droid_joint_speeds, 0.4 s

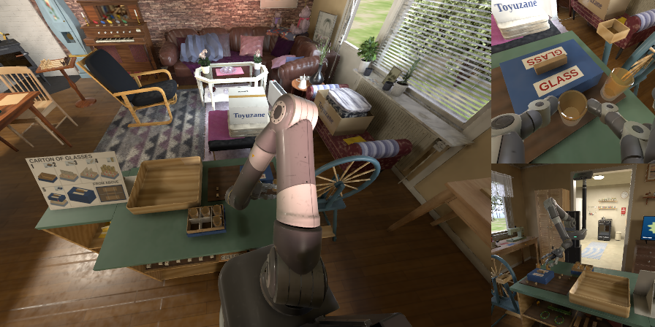R joints 23 53 31 137 74 -84 98, 546 -95 99, 55 -53 -65, -68 -73 2, 39, tips 0 -33 176, 30 115 165, 0 29 177, -30 115 165. Torso joints 866. Base. Camera 32 133 915, 63 -19 -75, -29 -96 0

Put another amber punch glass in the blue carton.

[-0.06, -0.30, 0.19, 0.14, 0.31, 0.07, -0.10, 0.84, 0.000, 0.000, 0.000, 0.000, -0.026, 0.016, 0.000, 0.000, 0.000, 0.000, -0.025, 0.014, -0.001, 0.000, 0.000, 0.000]
